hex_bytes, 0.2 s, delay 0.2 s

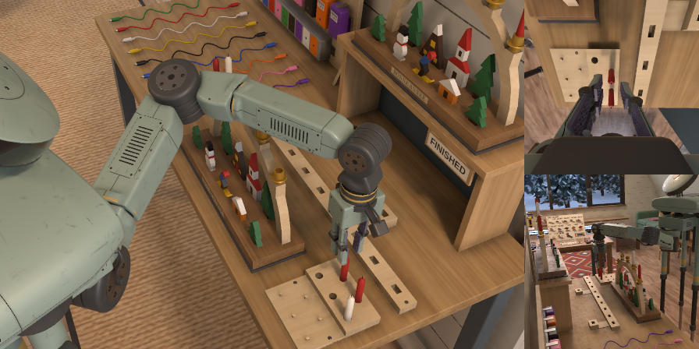R 170 882 728, 0 100 0, 90 0 43, 29. Base. Camera 1004, 0 69 72, 100 -1 0

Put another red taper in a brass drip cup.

7FD7FE96E800800800D73800800800
